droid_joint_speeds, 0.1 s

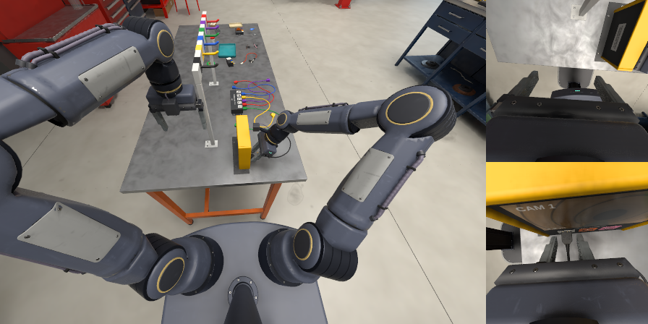R joints 15 37 24 105 -4 40 -83, 455 -79 41, 0 53 -85, 100 0 0, 37. L joints -24 14 -1 85 -18 89 25, 420 150 274, 0 0 -100, 0 -100 0, 110. Torso joints 484. Camera 43 -5 634, 54 -4 -84, -7 -100 0

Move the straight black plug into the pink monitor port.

[-0.02, 0.03, -0.01, 0.00, -0.01, -0.03, 0.01, 0.69, 0.00, 0.00, 0.00, 0.00, 0.00, 0.00, 0.00, 0.00, 0.000]
